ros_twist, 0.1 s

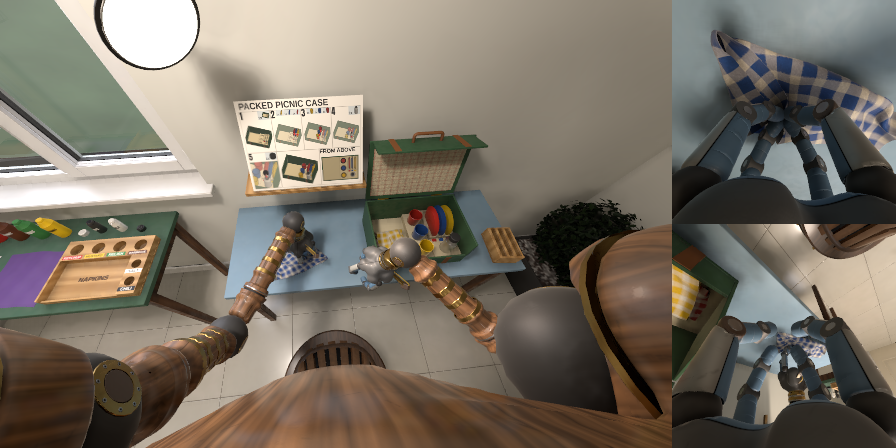R 396 -153 189, 21 27 -94, -1 96 27, 36, tips 0 -28 179, 28 0 179, 0 28 179, -27 0 179. L 581 90 16, 0 0 -100, -99 11 0, 3, tips 0 12 175, 11 -1 175, 2 -11 174, -9 2 173. Base. Camera 103 -11 1006, 53 -7 -84, -13 -99 0

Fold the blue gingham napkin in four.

right_twist: {linear: {x: 0.000, y: 0.000, z: 0.000}, angular: {x: 0.00, y: 0.00, z: 0.00}}
right_gripper: {position: 0.036}
right_thumb: {thumb_x: 0.000, thumb_y: 0.000, thumb_z: 0.000}
right_index: {index_x: 0.000, index_y: 0.000, index_z: 0.000}
right_middle: {middle_x: 0.000, middle_y: 0.000, middle_z: 0.000}
right_ring: {ring_x: 0.000, ring_y: 0.000, ring_z: 0.000}
left_twist: {linear: {x: 0.002, y: 0.000, z: 0.020}, angular: {x: 0.00, y: 0.00, z: 0.00}}
left_gripper: {position: 0.000}
left_thumb: {thumb_x: 0.000, thumb_y: 0.000, thumb_z: 0.000}
left_index: {index_x: 0.000, index_y: 0.000, index_z: 0.000}
left_middle: {middle_x: 0.000, middle_y: 0.000, middle_z: 0.000}
left_ring: {ring_x: 0.000, ring_y: 0.000, ring_z: 0.000}
cmd_vel: {linear: {x: 0.000, y: 0.000}, angular: {z: 0.00}}
